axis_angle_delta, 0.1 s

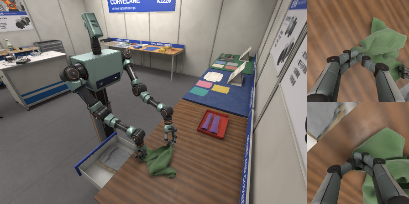R 535 -150 817, 1 2 -100, 52 86 2, 0, tips 0 -1 143, 12 -2 145, -12 0 145. L 685 21 910, 35 -29 -89, -45 -88 11, 0, tips 0 7 147, 12 -6 146, -12 -8 148. Base. Camera 978 -605 1716, -49 68 -55, 82 57 -2

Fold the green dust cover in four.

right position: 0.0 0.1 0.2; gripper: 3.8; thumb: 0.0 -2.8 0.2; index: 0.0 3.0 0.2; middle: 0.0 2.9 0.1
left position: 0.0 0.0 0.0; thumb: 0.0 -2.9 -1.8; index: 0.0 2.0 -1.1; middle: 0.0 2.3 -1.2
base: 0.0 0.0 0.0
